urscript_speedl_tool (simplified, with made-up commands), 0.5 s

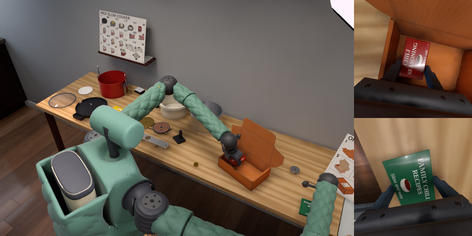R 659 1276 872, 0 100 0, 46 0 89, 99. L 301 1232 1176, 27 93 23, 64 0 -77, 59. Base. Camera 1289, -1 62 79, 100 2 0

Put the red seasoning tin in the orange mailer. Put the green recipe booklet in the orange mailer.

right: speedl(in_tool([0.000, 0.000, 0.000, 0.00, 0.00, 0.00]), a=5)
right: rq_move(48)
left: speedl(in_tool([-0.023, 0.000, 0.060, 0.00, 0.00, 0.00]), a=5)
left: rq_move(92)
set_base([0.000, 0.000, 0.000])
